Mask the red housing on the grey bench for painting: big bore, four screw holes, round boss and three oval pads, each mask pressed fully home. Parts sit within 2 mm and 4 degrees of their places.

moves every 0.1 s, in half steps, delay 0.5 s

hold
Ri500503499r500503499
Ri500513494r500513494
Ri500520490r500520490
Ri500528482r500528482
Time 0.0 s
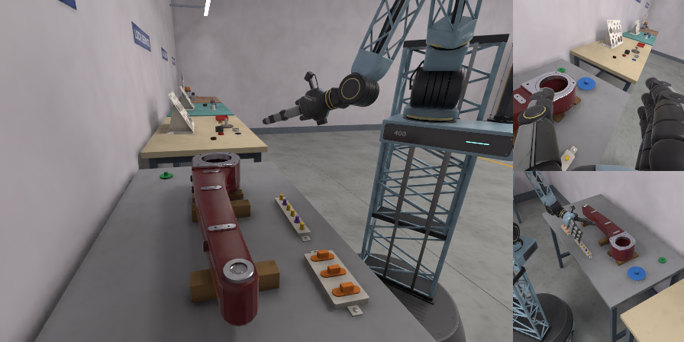C520 R530530485439533572572488568152t500408676i530590678m500590678r470590678e615400425

Ri500522485r500522485
Ri500515489r500515489
Ri500507494r500507494
hold
Ri500501499r500501499
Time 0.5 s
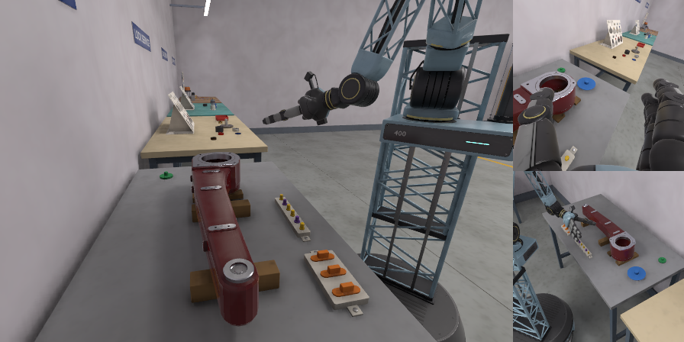C520 R530530485439533572572488568152t500408676i530609669m500590678r470609669e615400425

R495502505t500504500m500497500
R486508512498498498500t500507500m500493500
R471518525493494495500t500510500m500490500
R455528539489490491500t500511500m500490500
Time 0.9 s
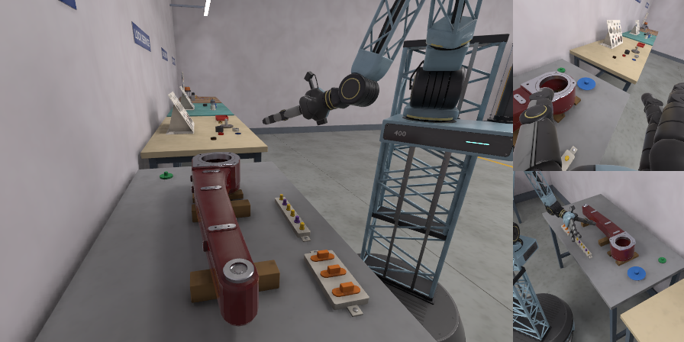C520 R530530485439533572572488568152t500407676i530622660m500590678r470622660e615400425

R441536553487488488500t500510499m500490499
R430540560486486486500t500508499m500489499
R430542562486486486500t500506500m500489500e437514535
R437538559488486486500t500506500m500490500e441514539
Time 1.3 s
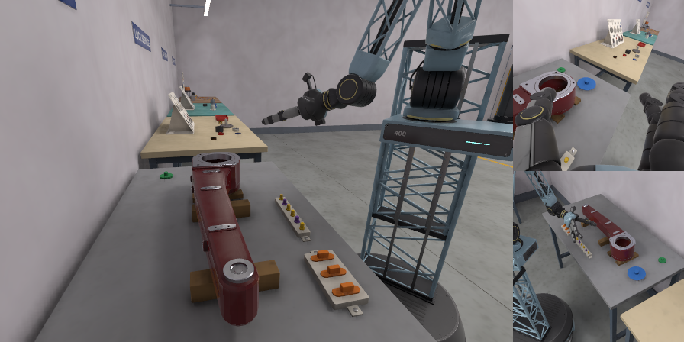C520 R527532488438536570571488569146t500414676i530623659m500583679r470623659e612401426

R441536553488486486500t500507500m500489500e443510554
R441532553488488486500t500508500m500489500
R439528553488488486500t500508500m500488500
R439522553488488486500t500508500m500488500
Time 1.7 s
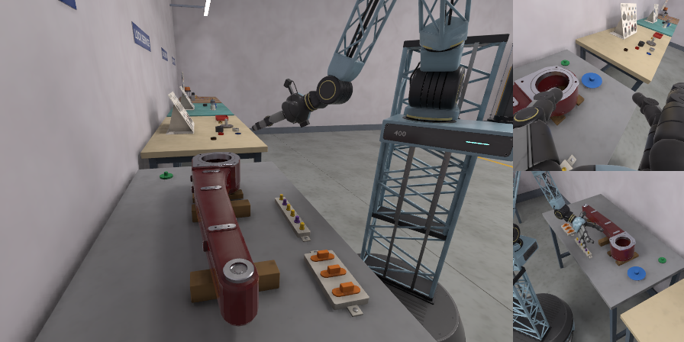C520 R513541500436547561564489576122t500425676i530623659m500570678r470623659e600403432

R439518555488488486500t500508500m500488500
R437514557488488486500t500509500m500495500
R433510556490490487500t500509499m500495500
R431504558490490487500t500510500m500496500
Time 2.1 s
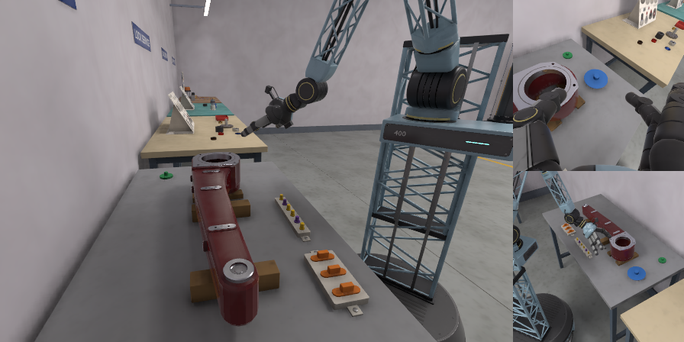C520 R501548511436558551556489582101t500432676i530623659m500557678r470623659e588406443

R431500558490490487500t500509500
R434496561490490487500t500510500m500498500
R435500557490490487500t500503500m500494500
R437508553490490485500m500499500
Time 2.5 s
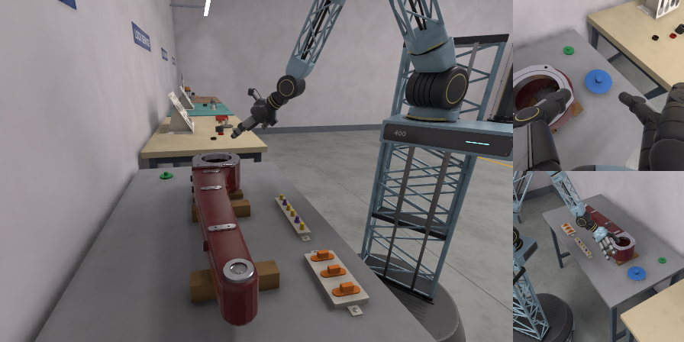C520 R487552522439567542549491587083t500441676i530623659m500547678r470623659e580407459

R441518551490490485500t500502500
R448538546490490483500m500499500
R457564537488492482500t500504500m500502500r500503497
R469590524490492483500
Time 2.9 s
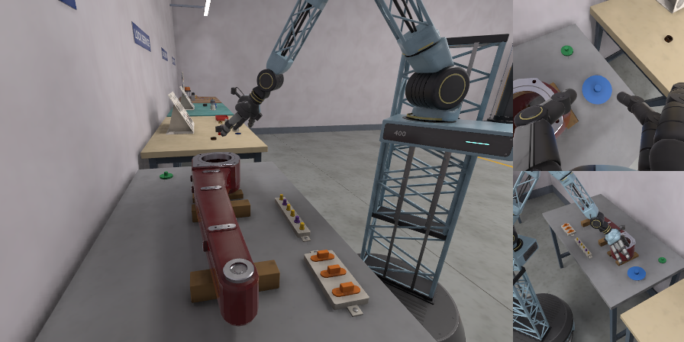C520 R473553534444576533543492590069t500451676i530623659m500543678r470623659e574409476

R484602512492494485500
R496600502493496491500m500501500
R500592500497498496500
R500574500
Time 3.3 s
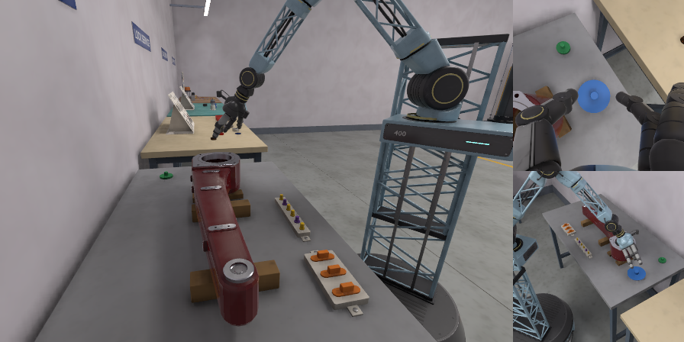C520 R462561544453585524536493593066t500452676i530623659m500542678r470623659e566418493

R502552498
R502526498500500502500
hold
hold
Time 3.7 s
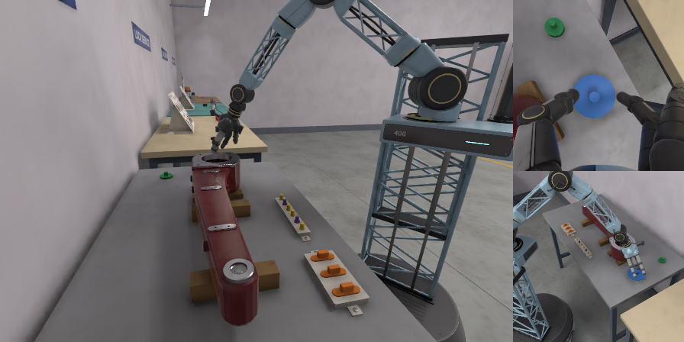C520 R460582545459589519532495594066t500454676i530623659m500543678r470623659e556432502

hold
hold
R502508498t500502500m500498500r500502498
R503518494t500505500m500495500
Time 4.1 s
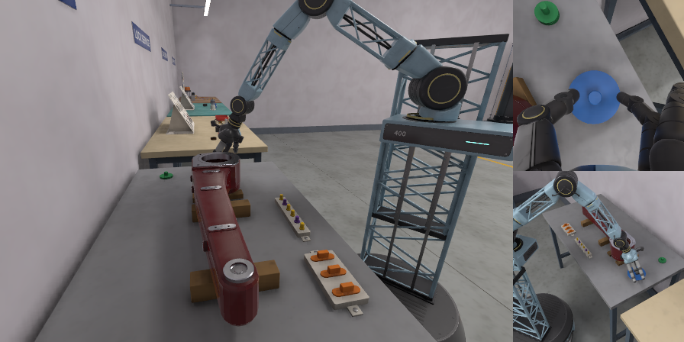C520 R460589545459589519532495595066t500454676i530623659m500543678r470623659e553436504

R503526492t500505500
R503530492t500505500m500495500
R502528496t500505500m500495500
R502522498t500505500m500495500
R502514500t500506500m500495500
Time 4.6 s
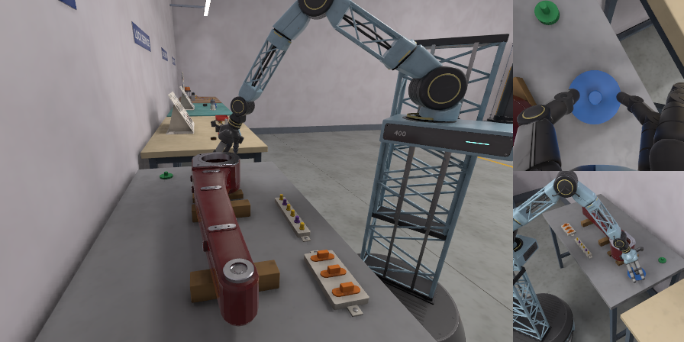C520 R460591545459589519532495595064t500455676i530623659m500542678r470622659e552437504

R502508500t500506500m500495500
Rt500506500m500495500
Rt500506500m500495500
Rt500506500m500495500
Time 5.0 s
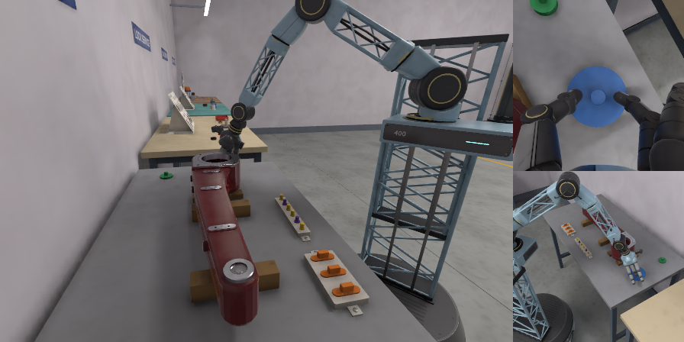C520 R461597544459589519532495595052t500461676i530623659m500536678r470622660e550440504

Rt500506500m500495500
Rt500506500m500495500
Rt500506500m500495500
Rt500506500m500495500
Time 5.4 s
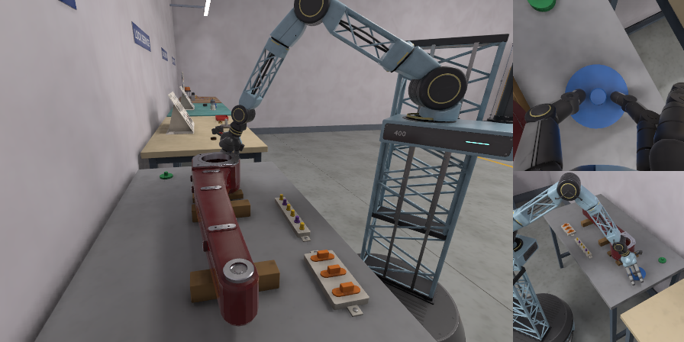C520 R461598544459589519532495595040t500467676i530623659m500530678r470622660e550441505

R500500500t500505498m500493498
Rt500513495i500498501m500479492r500499500
Rt500521491i500495505m500467485r500496504
Rt500523490i500492507m500464483r500493506
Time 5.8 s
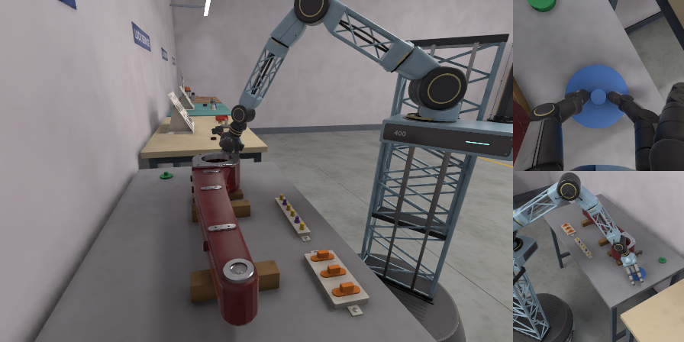C520 R461598544459589519532495595029t500473677i530623659m500525679r470622660e550441505

Rt500524490i500492506m500464483r500493505
R500498500i500492506r500493505
R500488500i500493505r500493505
R500474498i500495503r500493505
R500454496500496500500
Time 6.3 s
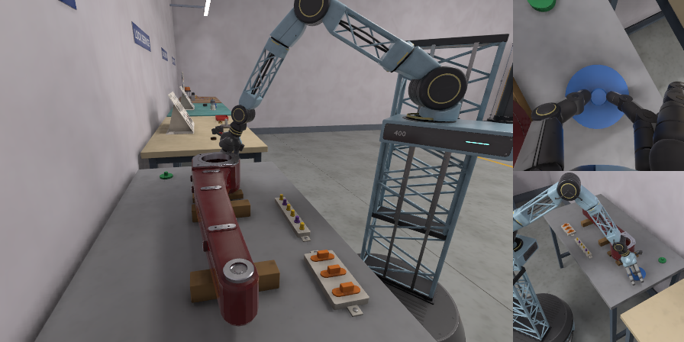C520 R461598544459589519532495595025t500475676i530617664m500524678r470617664e550441505

R503438494500492500500i500498501r500498501
R503416492500486500500i500496502r500501499
R502402486500482500500i500495503
R502394484500478500500
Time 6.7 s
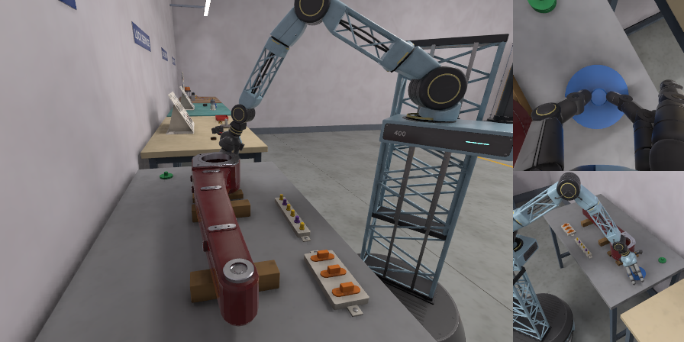C520 R461595544459589519532495595025t500476675i530608670m500524678r470609670e551439504

R502394480500476500500i500495502
R503398472500474500500
R505406456498474498500e562448524
R506430432498474498500t500523491i500496502e549460510
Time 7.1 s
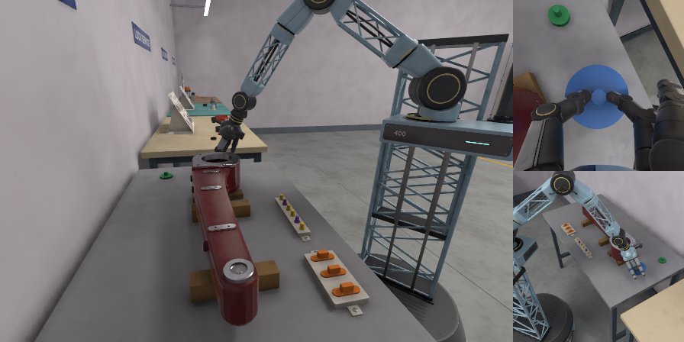C520 R461579542457589515523494597025t500476675i530604672m500524678r470603673e559428506

R508458414498476500500
R508488398498476500500
R508502396500478500500
R510514397500478500500
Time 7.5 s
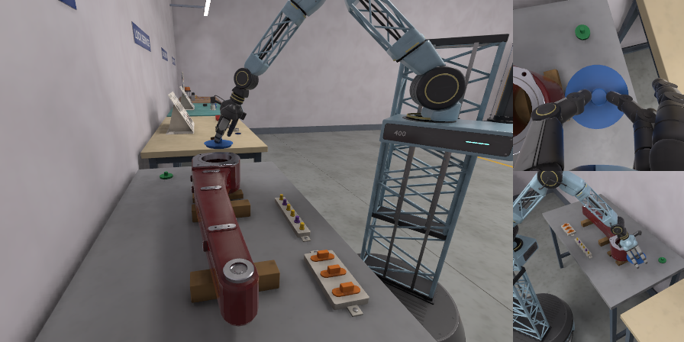C520 R462558535455589508505494600025t500476675i530599674m500524678r470603673e573415509

R510518397498478500500
R509520406498482500500
R508520418500484500500
R505514438500488500500
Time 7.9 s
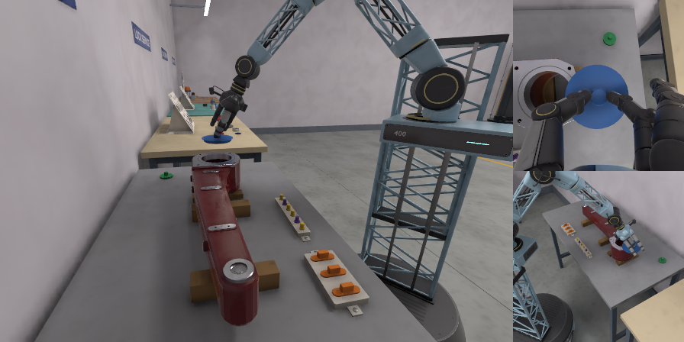C520 R463553515455589500488494599025t500476675i530596676m500524678r470603673e577411506

R504508464498492500500
R504504486
hold
R500498498
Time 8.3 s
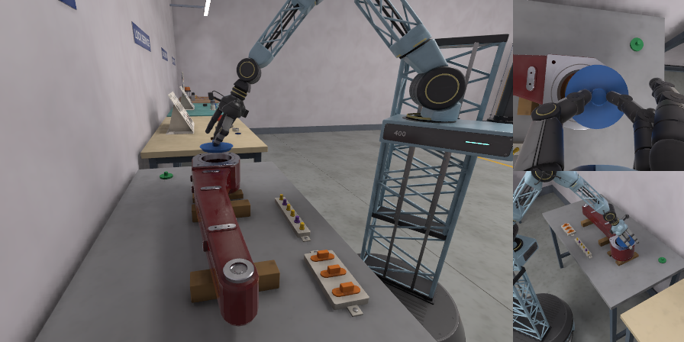C520 R465557495455589493475494597025t500476675i530596676m500524678r470603673e575411501

hold
hold
R500500500
R500502500
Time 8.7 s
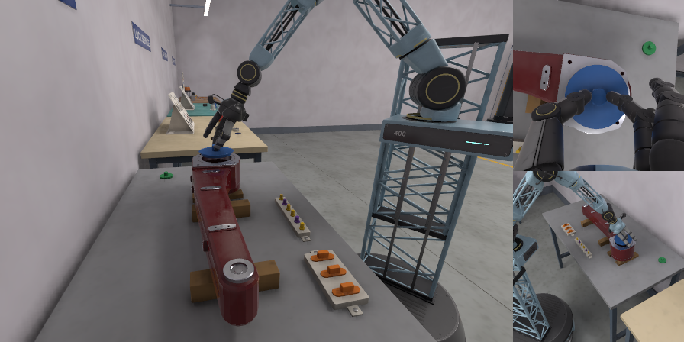C520 R466559490456589491471495596025t500476675i530595676m500524678r470603673e574412501

R500504500
R500508500
R502508498
R502508498
R502506500
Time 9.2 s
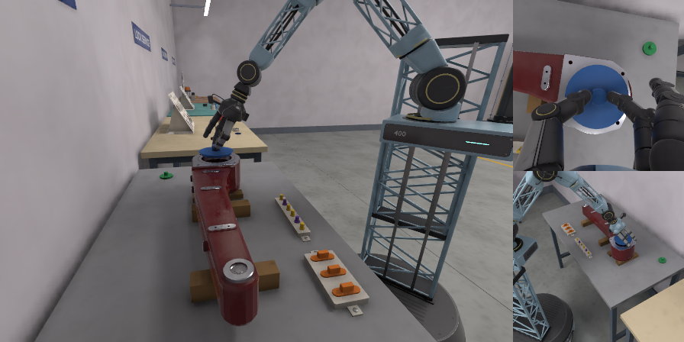C520 R466559490456589491471495596025t500476675i530595676m500524678r470603673e574412501

R500506500
R500506500
R500506500
R500504500
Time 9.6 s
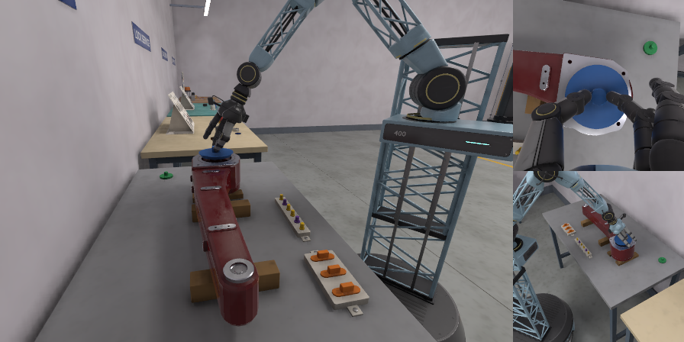C520 R466560490456589491471495596025t500476675i530595676m500524678r470603673e574412501

R500506500
R500508500
R500512500
R500512500
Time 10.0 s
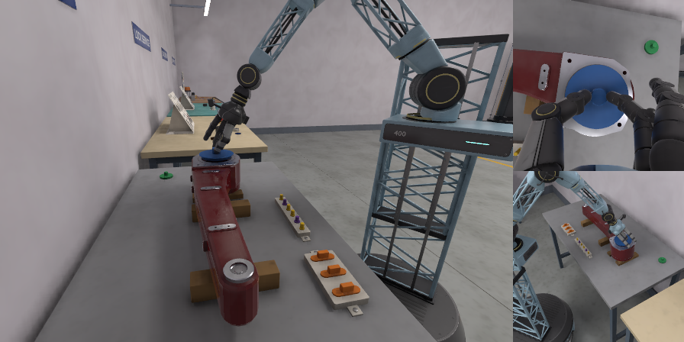C520 R466562490456589491471495596025t500476675i530595676m500524678r470603673e573413501

R502512500
R502512500
R500512500
R500510500
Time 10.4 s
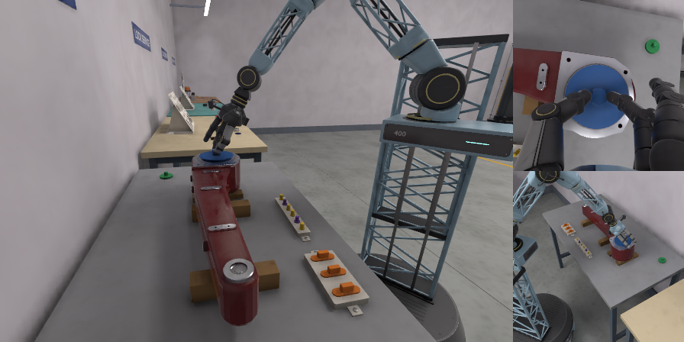C520 R466563490456589491471495596025t500476675i530595676m500524678r470603673e572414501

hold
hold
R500504500
R500500500
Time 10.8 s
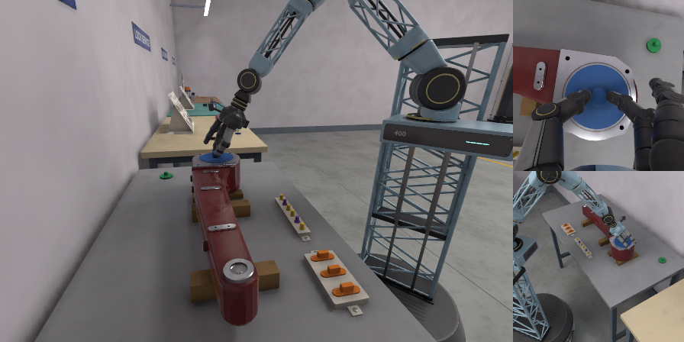C520 R466565490455589491471495596025t500476675i530595676m500524677r470603673e571415501

R500498500
R500496500
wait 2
R500500500t500512496m500481493r500503499
R500502500t500501500m500499500r500501500
Rt500499500m500501500
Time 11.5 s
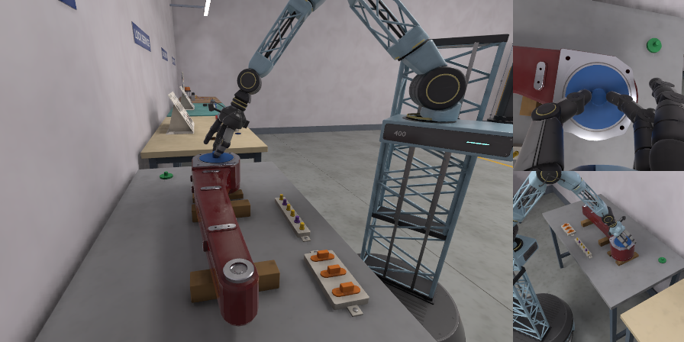C520 R466565490456589491471495596025t500475676i530595676m500524677r470603673e571415501

hold
Rt500499500
Rt500499500i500502499m500501500r500502499
R500500500t500495500i500505497m500504500r500505497
R500496500t500491500i500517491m500508500r500509494
R500484500i500519489m500506500r500515489
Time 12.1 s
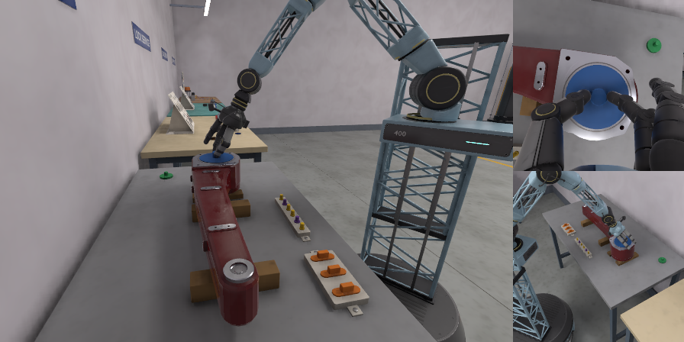C520 R466565490455589491471495596029t500473676i530595676m500526678r470603673e571415501

R504472498t500496500i500517489m500503500r500510492
R521464490500506500500
R545466481500512498500i500506495r500505496
R571482466500516498500r500506495
R587502460500520498500r500514488
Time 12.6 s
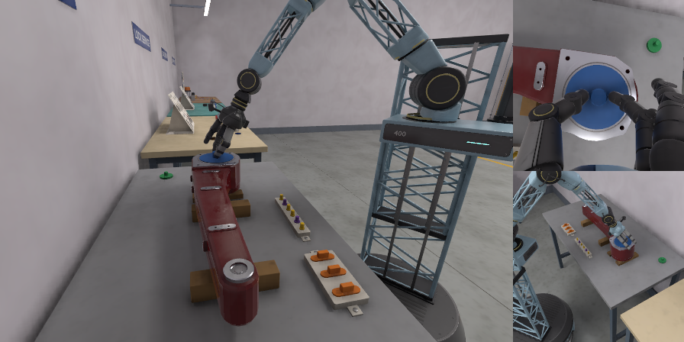C520 R466565490456589491471495596040t500468676i530607671m500531678r470608670e571414501

R589518462500522498500i500505496r500512490
R583526464500520498500i500505496
R572530468500520496500i500505496r500505496
R555530474500522496500i500505495
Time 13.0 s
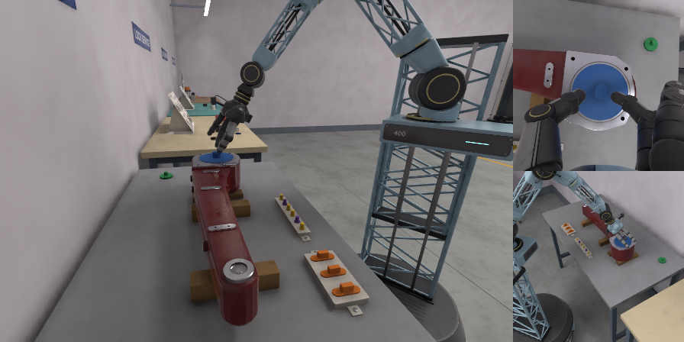C520 R472558487455589494477495597044t500465676i530616665m500532678r470613667e579407493

R543528479500524496500
R545532479500524496500i500504496
R559546475500526498500
R573558466500528498500i500505496
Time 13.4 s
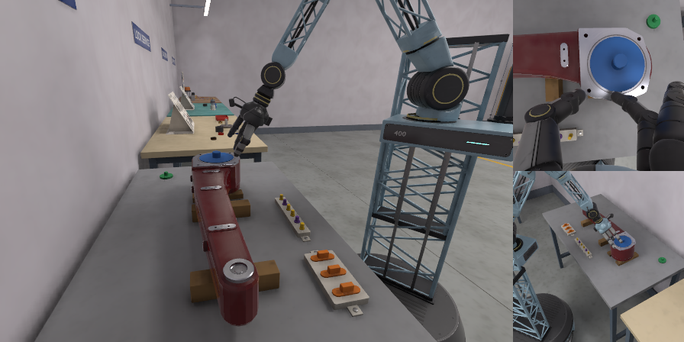C520 R491562479456590500491496600044t500465676i530620661m500532678r470624658e584402478

R581566463500530496500i500505496
R581566463500530496500
R577562467500528498500i500501499
R568554472500524498500i500501499
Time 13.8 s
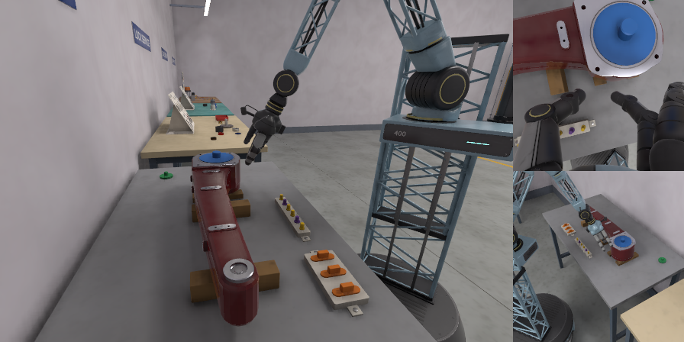C520 R501568475458591506509497600044t500465676i530620661m500532678r470624657e583404463

R549540480500518498500
R530524485500510498500
R513512493500504498500
hold
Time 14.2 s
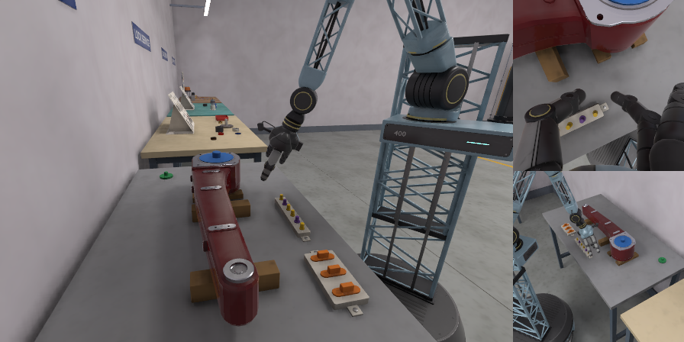C520 R518582468462591515531497595044t500465676i530624658m500532678r470624657e580410447

R500500500
hold
R502500500t500503500m500498500
R502508502t500506500m500495500
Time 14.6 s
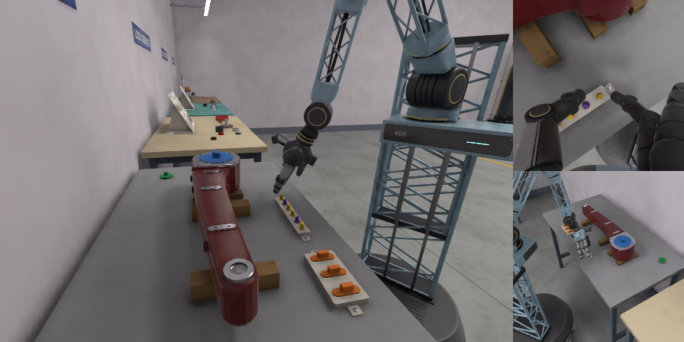C520 R527589464465592519541497591044t500465676i530623658m500532678r470624657e578414440

R501518506
R503526506t500506500m500495500
R503530506t500506500m500495500
R502528504m500495500
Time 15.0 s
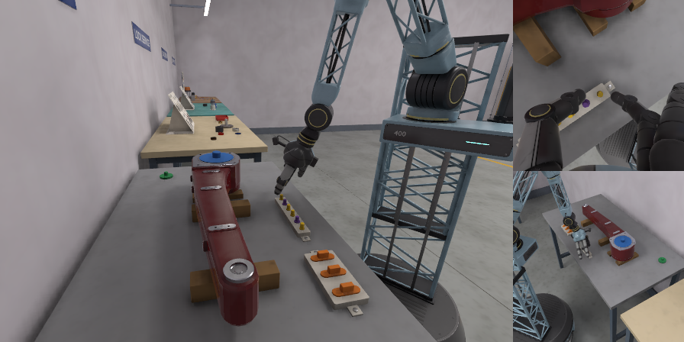C520 R527589464465592519541497591043t500465676i530623658m500532678r470624657e578414440

R500522502t500503499i500501499m500497499
R502518500t500508497i500499501m500488496r500497503
R502514500t500501500i500501498m500499500r500500499
R500510500t500505499i500500499m500494499r500498501
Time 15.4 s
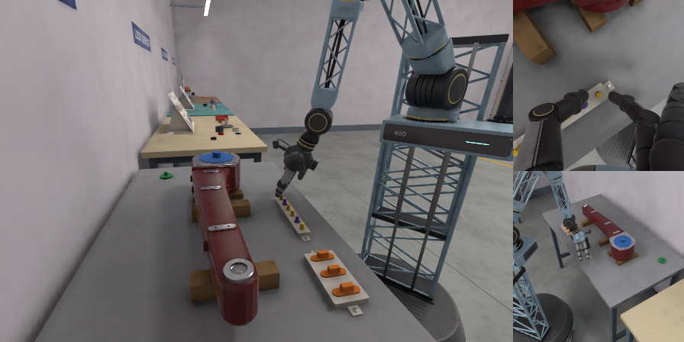C520 R528594465465592519541497591031t500472676i530623658m500526678r470624657e573418442

R498506500t500497501i500503497m500504502r500502498
R500504500
Rt500496502i500505496
Rt500495502i500505496m500502501
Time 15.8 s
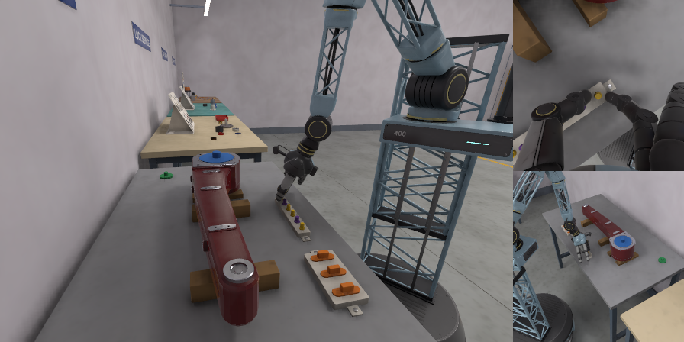C520 R528598466465592519541497591017t500478675i530622659m500518676r470623659e569421443

R500504500
Rt500498501m500499500
R500498500t500502501i500501499m500495500
R500494500
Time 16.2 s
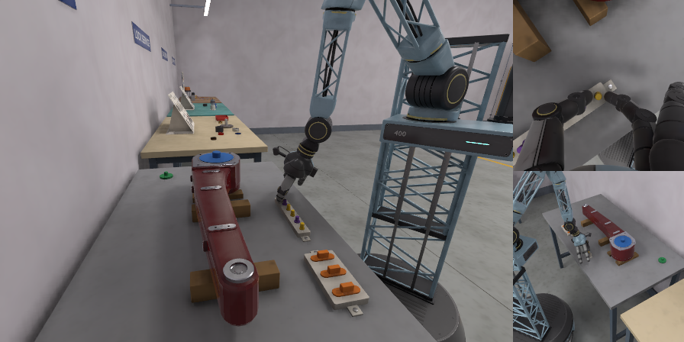C520 R528599465465592519541497591020t500478675i530621660m500521678r470625657e569421443

R500494500t500503501m500495500
Rt500504500m500495500
Rt500505500m500495500
Rt500505500m500495500
Rt500501500m500499500
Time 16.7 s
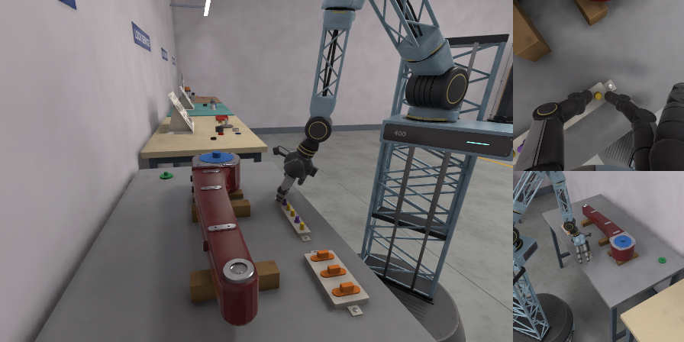C520 R528598465465592519541497591017t500479676i530623659m500519678r470625657e569421443

Rt500508497i500499500m500486494r500496503
Rt500517492i500496503m500473486r500493506
Rt500523488i500493506m500465480r500493506
R500496500t500522489i500494505m500467481r500492506
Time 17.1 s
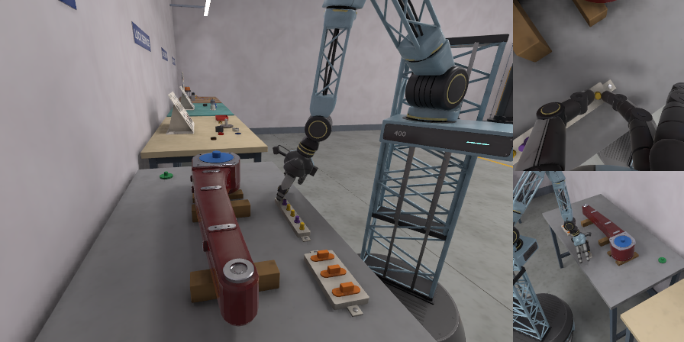C520 R528598465465592519541497591009t500482676i530623659m500515679r470625657e570421443

R500486500t500522489i500495504m500466481r500492506
R498472502i500495503r500492506
R487454507i500496503r500492505
R474438513500498500500i500497502r500492505
R453426521500494500500i500495503r500492505
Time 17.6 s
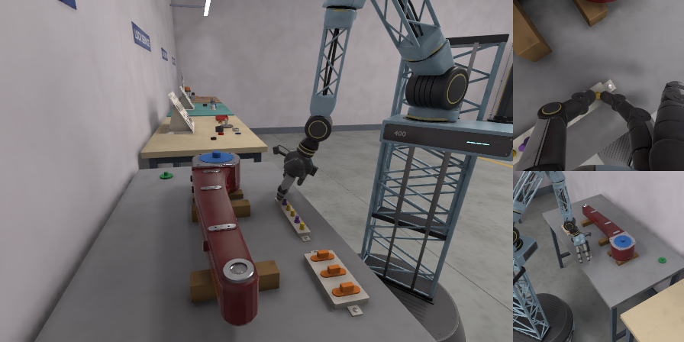C520 R528598465465592519541497591005t500484675i530615666m500513677r470619662e570420443

R436422529502494500500i500498501r500492505
R427420534502494498500i500498501r500492504
R428418532500492498500i500497501r500494503
R427416534500492500500
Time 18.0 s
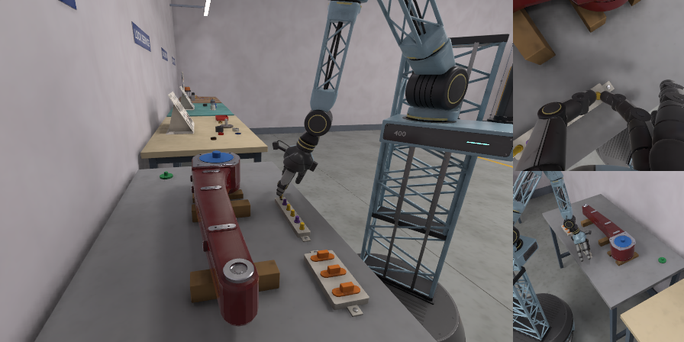C520 R526591466465592519541497591005t500484675i530610669m500513677r470609669e577414443

R427420536502494502500i500496502r500496502
R425424533502492500500i500494503
R421428537500490500500e501490526
R414440542500492500500e486498535
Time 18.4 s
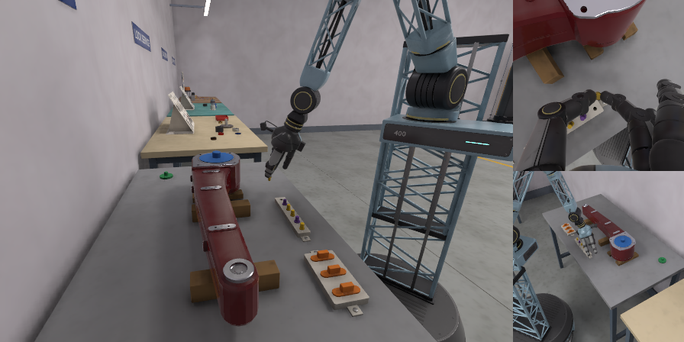C520 R513574472465592517536496593005t500484675i530606671m500513677r470599674e587406444

R408454543500494502500t500521490i500496501
R402474543500494502500
R398488546500492502500
R398508548500492500500
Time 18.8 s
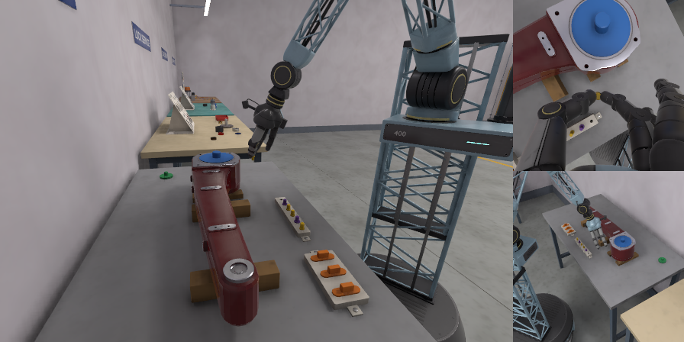C520 R497557479464592515531496595005t500484675i530600674m500513677r470595676e590403447

R402524545500492500500
R415540538500494502500
R432548532500494504500
R455542523
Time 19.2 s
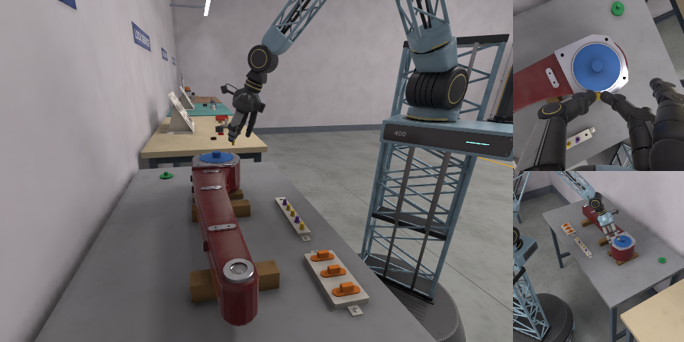C520 R477549488463592513526496597005t500484675i530595676m500513677r470595676e581407454

R474528511
R492514503
R498504500
hold
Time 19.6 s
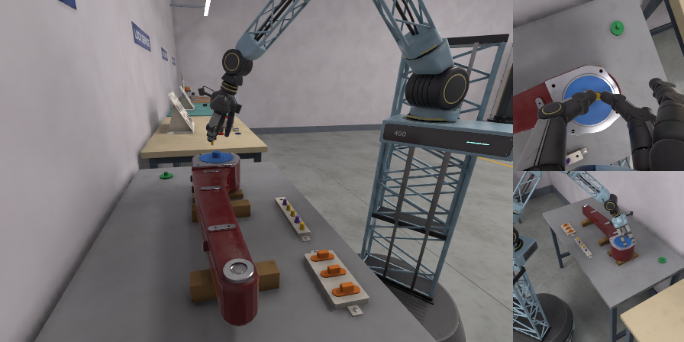C520 R458555497463592512521496598005t500484675i530595676m500513677r470595677e566419461

hold
R492504503502500500500
R481506504504500500500
R477508503
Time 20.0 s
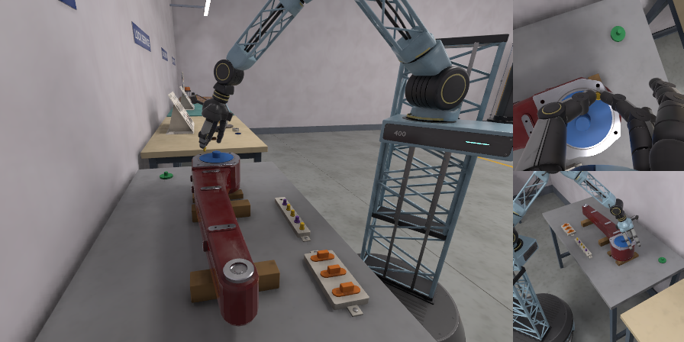C520 R453560500462592511519496598005t500484675i530595676m500513677r470595677e562422463

R479510504504500502500
R487508505
R496506500
R500506500
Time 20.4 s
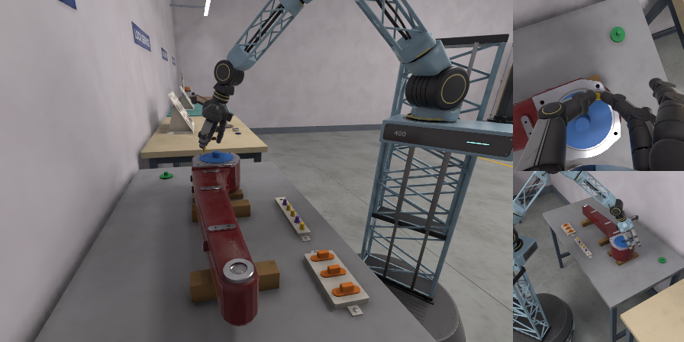C520 R451560500462592512519496598005t500484675i530595676m500513677r470595677e561423462

R502506500
R500506500
R500506500
R502508500
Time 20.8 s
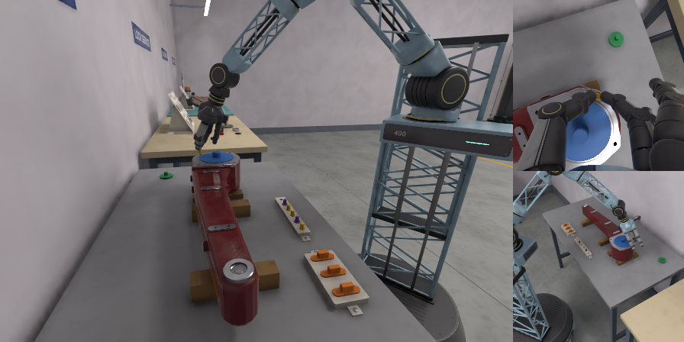C520 R448562501461591514519494598005t500484675i530595676m500513677r470595677e559426461

R502510500
hold
R500504500
hold
